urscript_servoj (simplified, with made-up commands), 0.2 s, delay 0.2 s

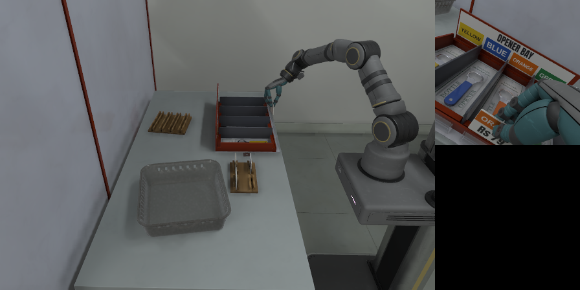R joints 67 42 4 75 43 65 -74, 388 -375 87, 3 32 -95, 100 -5 2, 0, tips 13 33 104, 21 43 106, 5 45 105. Torso joints 533. Base. Camera 598 912 731, 1 -83 -55, -100 -2 0
servoj([1.1645, 0.7259, 0.0729, 1.3098, 0.7590, 1.1422, -1.2893])
rq_move(255)
set_thumb([0.013, 0.033, 0.104])
set_index([0.021, 0.043, 0.106])
set_middle([0.005, 0.045, 0.105])
set_torso([0.533])
set_base([0.000, 0.000, 0.0000])

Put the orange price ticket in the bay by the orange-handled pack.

servoj([1.1686, 0.7641, 0.0786, 1.2945, 0.7590, 1.1399, -1.3202])
set_thumb([0.015, 0.041, 0.102])
set_index([0.019, 0.039, 0.104])
set_middle([0.005, 0.041, 0.104])
